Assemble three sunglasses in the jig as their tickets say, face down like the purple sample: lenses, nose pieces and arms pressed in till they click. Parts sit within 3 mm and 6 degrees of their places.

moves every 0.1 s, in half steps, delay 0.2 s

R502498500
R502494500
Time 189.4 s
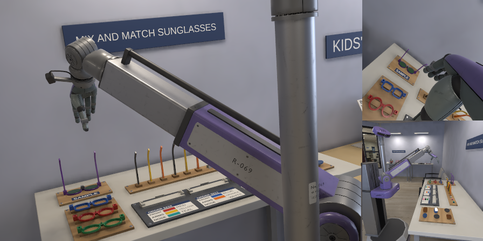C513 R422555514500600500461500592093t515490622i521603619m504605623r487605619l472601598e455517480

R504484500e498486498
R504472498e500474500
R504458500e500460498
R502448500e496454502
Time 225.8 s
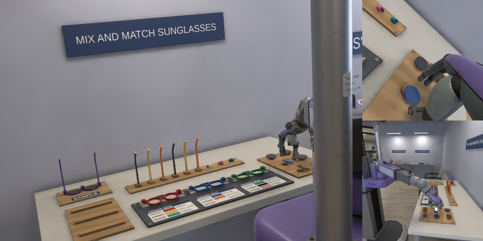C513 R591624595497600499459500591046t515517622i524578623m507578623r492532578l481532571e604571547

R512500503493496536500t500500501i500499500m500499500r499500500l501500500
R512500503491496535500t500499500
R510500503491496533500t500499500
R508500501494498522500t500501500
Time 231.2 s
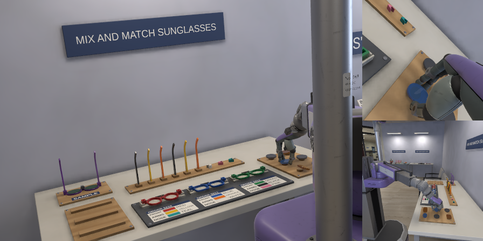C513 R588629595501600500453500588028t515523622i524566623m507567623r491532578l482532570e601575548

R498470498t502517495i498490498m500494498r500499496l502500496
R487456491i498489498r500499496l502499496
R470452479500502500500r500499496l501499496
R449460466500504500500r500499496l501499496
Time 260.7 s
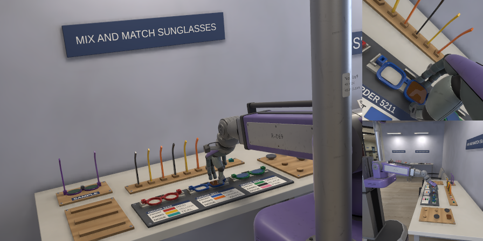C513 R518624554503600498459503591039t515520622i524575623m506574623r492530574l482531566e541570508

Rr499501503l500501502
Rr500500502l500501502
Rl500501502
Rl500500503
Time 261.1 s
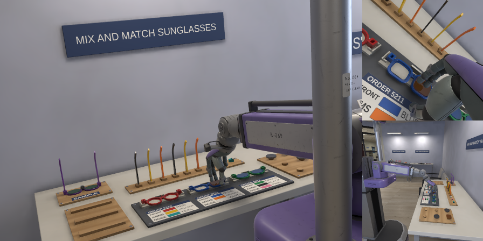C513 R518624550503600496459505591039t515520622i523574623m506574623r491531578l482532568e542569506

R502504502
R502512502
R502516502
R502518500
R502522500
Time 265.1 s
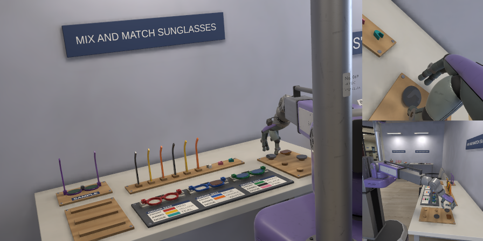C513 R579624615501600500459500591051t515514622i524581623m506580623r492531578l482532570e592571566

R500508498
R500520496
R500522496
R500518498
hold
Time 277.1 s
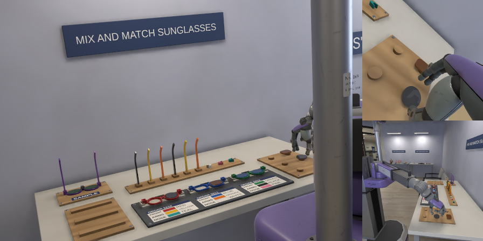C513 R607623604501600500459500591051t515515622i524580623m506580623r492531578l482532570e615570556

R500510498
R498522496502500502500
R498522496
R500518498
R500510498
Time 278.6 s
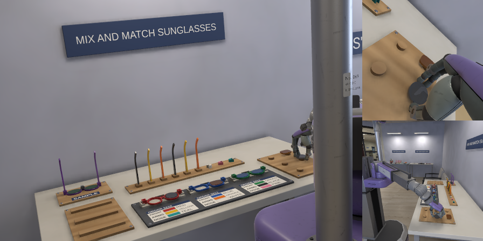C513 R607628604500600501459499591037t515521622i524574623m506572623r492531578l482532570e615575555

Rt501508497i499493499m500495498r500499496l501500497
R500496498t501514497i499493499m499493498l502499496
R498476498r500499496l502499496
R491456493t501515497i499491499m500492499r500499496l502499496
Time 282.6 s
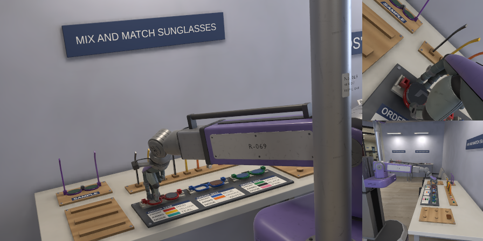C513 R464625534500600501459499591035t515520622i524571623m506569623r492528564l483531557e497571493

R504498500
hold
R504496500
hold
R502498500
hold
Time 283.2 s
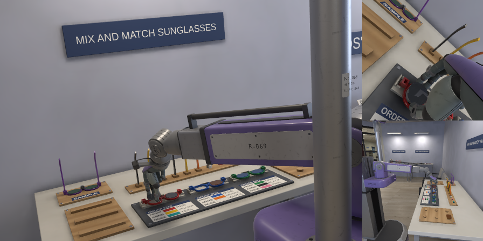C513 R464624534500600501459499591035t515520622i524571623m506569623r492528564l483531557e498571493

R502500500500500502500
R504500502498500504500
R506504502498500504500
R506510500
R504510500
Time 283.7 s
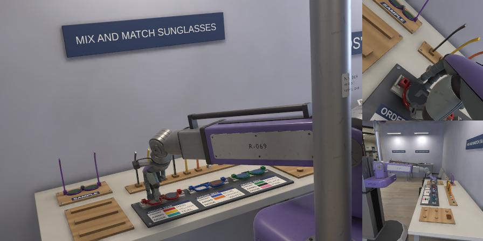C513 R464625534498600500459499591035t515520622i524571623m506569623r492528564l483531557e499571494

R502504500
hold
hold
Rt500508499i499495499m500497499r500500499
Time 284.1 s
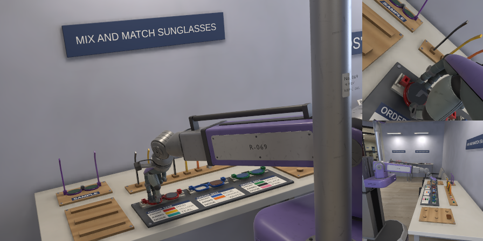C513 R464626534498600500459499591035t515520622i524571623m506569623r492528564l483531557e499573494

Rt500499500i500499500m501500500r500500499l500500499
Ri500501500m500501500r499500500l499500500
Rr499500500l500500501
Rt500501500i500502500m500502500r501500500l501500501
Rt500500499r501500500l501500500
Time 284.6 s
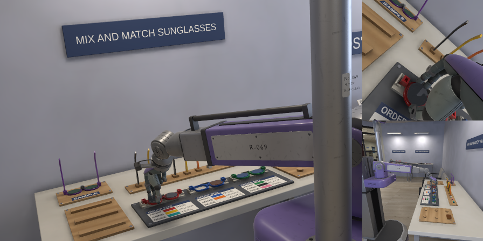C513 R464626534498600500459499591038t514517622i524571623m506570622r492528564l483531556e499573494

Rt500496500i500505500m500507501l500500501
Rt500495500i500507500m500509501r499501506l500500503
Rt500498500m500507500l500500509
Rt500501500i500502499m500507500r499502510
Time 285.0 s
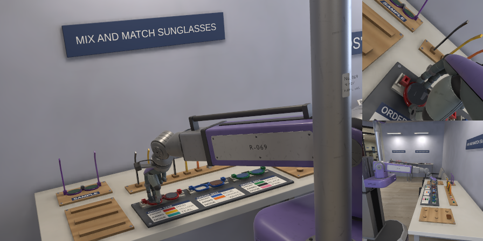C513 R464626534498600500459499591046t515514622i524577623m506574623r493528566l483531557e499573494

R502494494t500503500m500503500l499502509
R504484480i500499500m500499500r499502504
R505480466500500498500r499501502
R508486456500500496500r500501502l500501502
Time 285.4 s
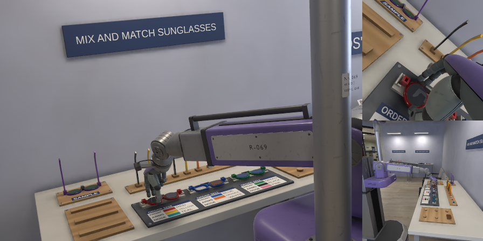C513 R464626533498600500459499591049t514516622i524579623m506580623r492530576l482531567e499572492

R507494464r500500501
R504498480
Rl500500501
R502498500
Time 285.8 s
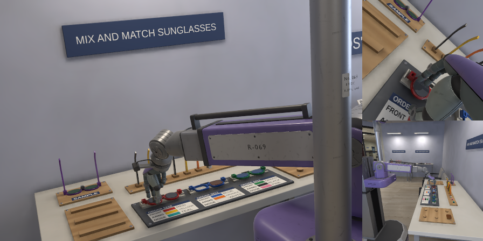C513 R465624526500600500459500591047t514517622i524578623m506578623r491531578l482533569e500570486

hold
R504502500
R504510502500500498500
R504516502
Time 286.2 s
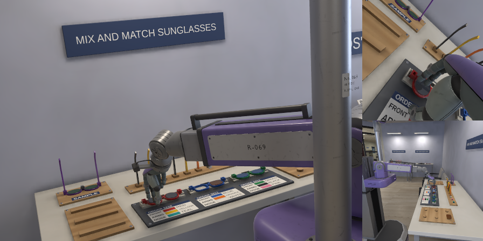C513 R465624526500600500459500591047t514517622i524578623m506578623r491531578l482532570e500570486

R502518500
R502518498
R502524498
R502526500
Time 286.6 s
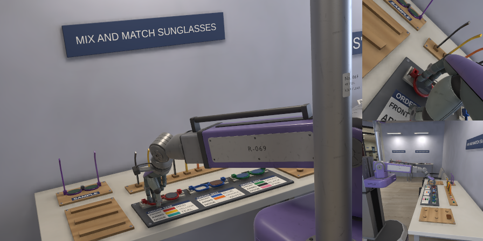C513 R465626526500600501459499591047t515517622i524578623m506578622r491531578l482532570e499572486

Rm500500502
hold
R502524500m501500502
Ri500500499
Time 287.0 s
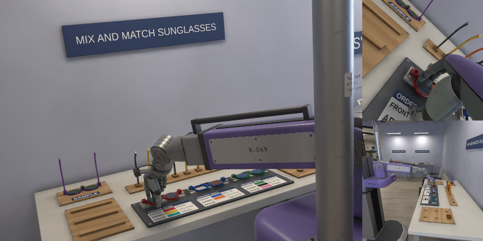C513 R465626526499600503459497591046t515517622i524578623m506578622r491531578l482532570e500573485

R506506502t500498500i500503499m501504502
R513474507
R532454525i500502500m500504502
R559452545m499501500
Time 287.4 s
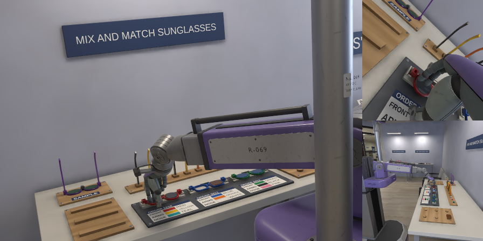C513 R466625527500600502459498591050t514515622i524580622m507580623r491531578l482532570e500571486

R580470559
R589486565
R589496565m500499499
R589498565
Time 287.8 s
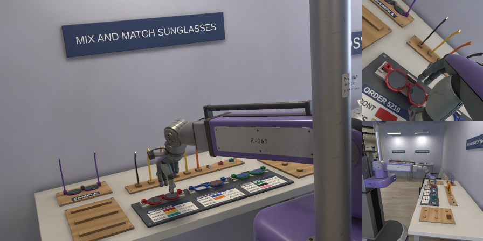C513 R481618537500600500459500591051t514515622i524581622m506581624r491531578l482532570e512565495

R589498565
R589498565
R589498565
R589498565
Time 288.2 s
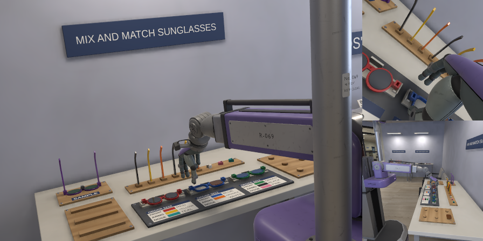C513 R501618553500600500459500591051t514515622i524581622m506580623r491531578l482532570e527565506

R589498565
R589498565
R589498565
R587498563
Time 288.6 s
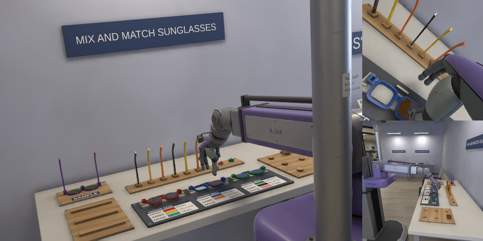C513 R517618565500600500459500591051t514515622i524581622m506580623r491531578l482532570e542565518

R589498565
R587498563
R589498565
R587498565
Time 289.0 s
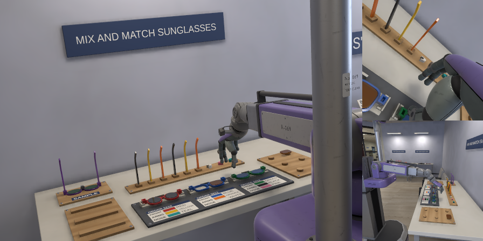C513 R536618578500600500459500591051t514515622i524581622m506580623r491531578l482532570e556565530

R587496565
R587496563
R587498563
R589498565
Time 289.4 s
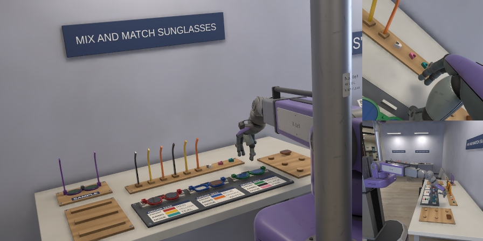C513 R554617592500600500459500591051t514515622i524581622m506580623r491531578l482532570e571565543

R587498565
R587498565
R585498563
R587498563
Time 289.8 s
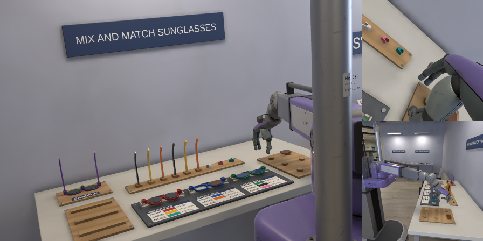C513 R573617606500600500459500591051t514515622i524581622m506580623r491531578l482532570e586565557

R585500561
R580504557
R561516543
R542532529
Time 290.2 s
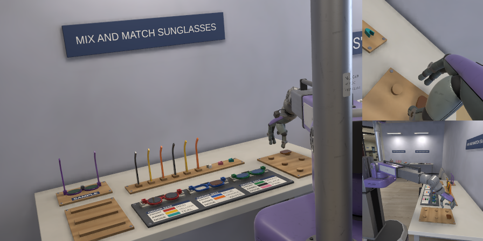C513 R590618618500600500459500591051t514515622i524581622m506580623r491531578l482532570e601566570

R521532514
R508516505
hold
hold
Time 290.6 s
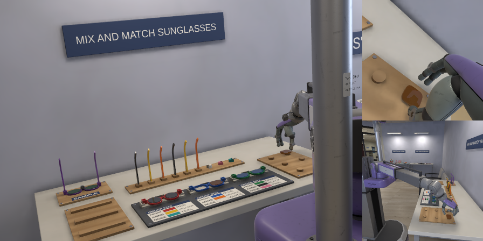C513 R596623623501600500459500591051t514515622i524581622m506580623r491531578l482532570e607571574

hold
hold
hold
R496498496
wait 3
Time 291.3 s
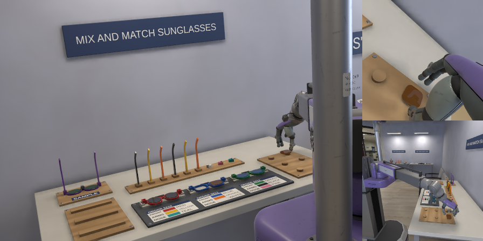C513 R596623623501600500459500591051t514515622i524581622m506580623r491531578l482532570e606571574

R502510502t501501500i500496500m500499500
R504520504500498502500i500498500
R504524502t501505500i500496501m500498500r500500499l501500500
R502518500t500501500i500499500m500499500l501500501
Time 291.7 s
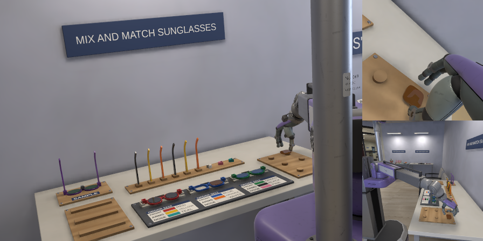C513 R596625623501600500459500591050t515515622i524579622m506580623r491531578l482532570e607573575

R500508498t500502500i500499500m500498500
Rt500503500i500497500m500497500l501500500
Rt500499500i500499500m500499500l500500501
Rt500499500
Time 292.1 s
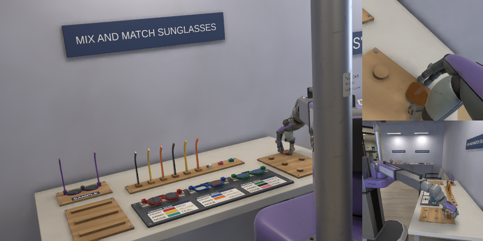C513 R596628623500600500458500591045t515518622i524577623m506578623r491532578l482532570e607575575

Rt500501500i500498500m500499500
Rt500505500i500495500m500495500
Rt500508500i500491500m500491500
Rt500510500i500495500m500490500
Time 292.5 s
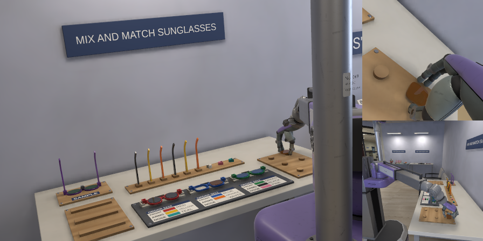C513 R596628623500600500458500591040t515519622i524573623m506575623r491532578l482532570e607575575

Rt500504500i500495500m500495500
Rt500502499i500498500m500500499
Rt501508497i499495499m500497498r500499497l501500498
Rt501514496i499493499m500494498r500499496l502499496
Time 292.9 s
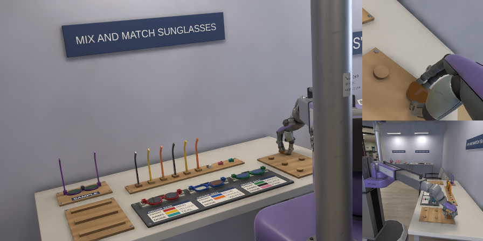C513 R596628623500600500458500591032t515523622i524569623m506569623r491532578l482532570e607575575

R500496498t501515496i499492498m500493498r500499496
R498476496t501515496i499491498m500492498r500499496l502499496
R491456491i499491498r500499496l502499496
R470448476t502516496r500499496l501499496
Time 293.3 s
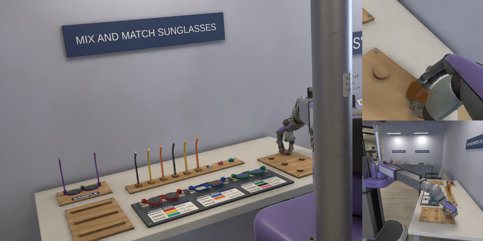C513 R596627623500600500459500591030t515524622i524568623m507569622r491530574l483531566e607574575

R445454455r500499496l501499496
R427472440r500499496
R415486431r500499496l501500498
R413496429r500499496
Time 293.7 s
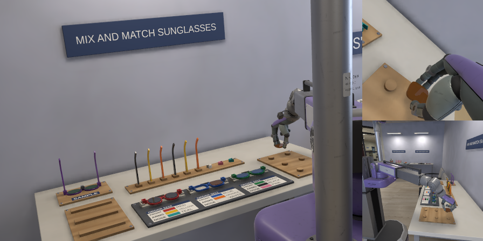C513 R586618615500600500459500591030t515524622i524568623m507568623r492529570l484529561e598566567

R411496429
R411496429r500500496l500501499
R409496429
R411498429
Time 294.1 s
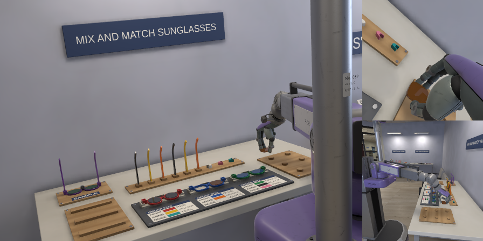C513 R567618601500600500459500591029t515524622i524568623m507568623r492528567l484530558e582566552

R411498429r500500497l500501499
R413496429
R411496429
R411496431
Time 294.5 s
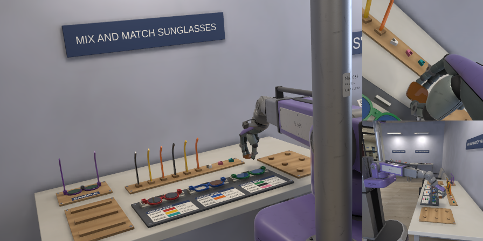C513 R548618586500600500459500591029t515524622i524568623m507568623r492528565l483531556e566565538

R413498431
R413498429
R411496429
R413496431
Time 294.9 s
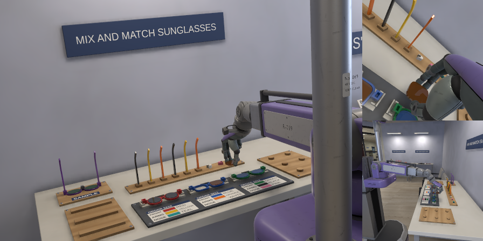C513 R527617570500600500459500591029t515524622i524568623m507568623r492528564l483531556e551565524

R413498431
R419504435
R428514442
R451530458
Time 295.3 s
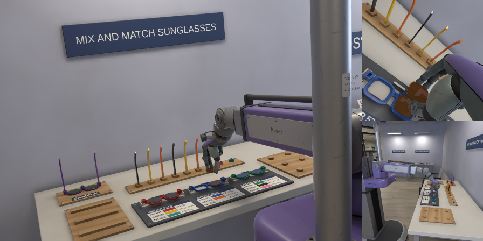C513 R509618556500600500459500591029t515524622i524568623m507568623r492528564l483531556e537565511

R474540476t503516496r500501498
R489530491
hold
R502498500500500502500
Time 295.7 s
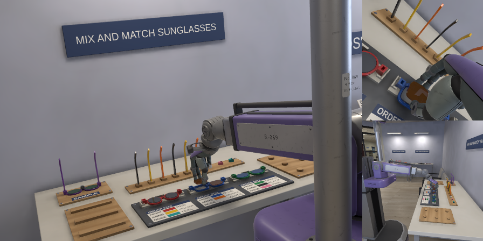C513 R503624552500600500459500591029t516524622i524568623m507568623r492529564l483531556e531570507

hold
hold
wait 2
R504500500
hold
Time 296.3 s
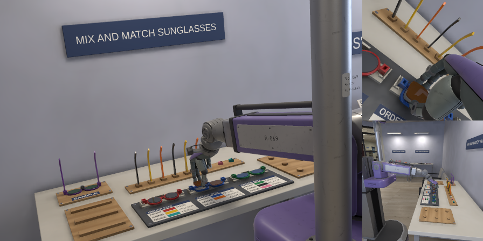C513 R503624552499600500459500591029t516524622i524568623m507568623r492529564l483531556e531570507

R504498500
hold
hold
hold
R502508498500498498500
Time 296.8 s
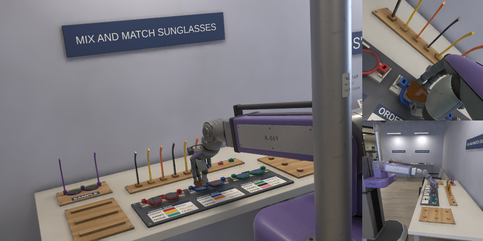C513 R504624552499600500459500591029t516524622i524568623m507568623r492529564l483531556e531570507

R502516498502498498500
R502514498502498498500
hold
hold
Rt500508498i499496499m500496499
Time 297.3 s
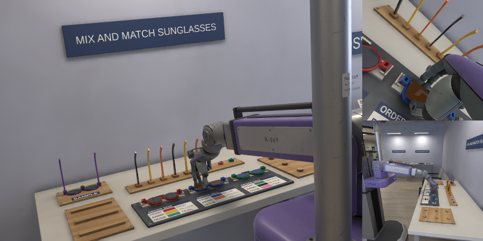C513 R504627552501600501457500590029t516524622i524568623m507568623r492529564l483531556e531572506

Rt500499500i500499500m500499500r500501500
Ri500501500m500501500r500501500
Rr500500499
Rt500500499i500501500m500502500r500499500
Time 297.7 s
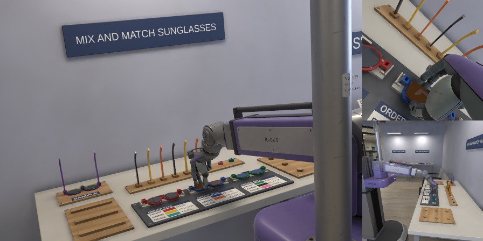C513 R504627552501600501457500590032t516522622i524569623m507569623r492530564l483531556e531572506

Rt500499500i500502500m500502500
Rt500497500i500504500m500504500
Ri500504500r500500499
Rt500499500i500503500m500502500
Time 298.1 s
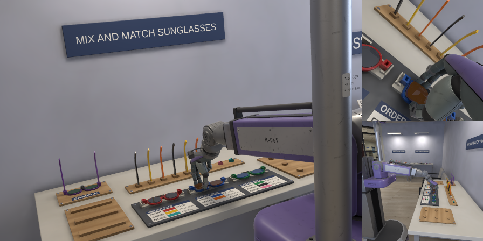C513 R504627552501600501457500590037t516520622i524572623m507571622r493529564l483531556e531573506

Rt500501500i500501500
R502492494498500500500i500499500
R503484484496502500500m500503501
R502480474494502498500i500501500r499500503l500500503
R503486462492502497500i500501500l500500505
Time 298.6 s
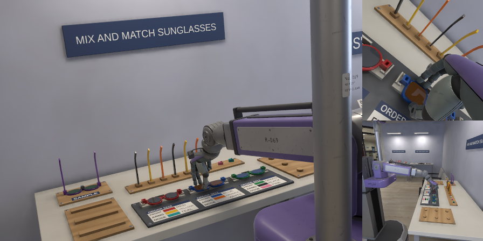C513 R504625551501600500458501591038t516520622i524573623m507573623r493529564l483531556e531571506

R503492466494502498500t499500500r499501509l500500509
Rl500500505
Rr500501504l500501508
Rt500501500r500501503
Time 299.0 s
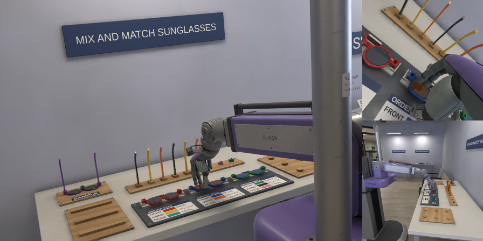C513 R504624545503600496459505591039t516520622i524574623m507574623r492529571l483531563e531569501

Rr500501503l500501505
R502502498r500501503
R500510498l500501502
R500516498
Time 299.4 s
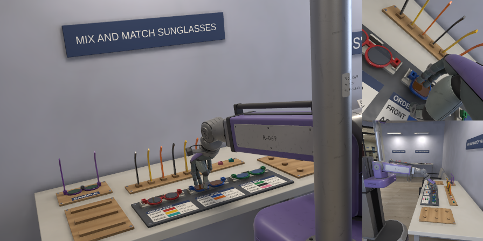C513 R504624545503600496459505591038t515521622i524574623m507574623r492531577l482531569e531569502

R502518500
R502520500
R502524498
R502526498
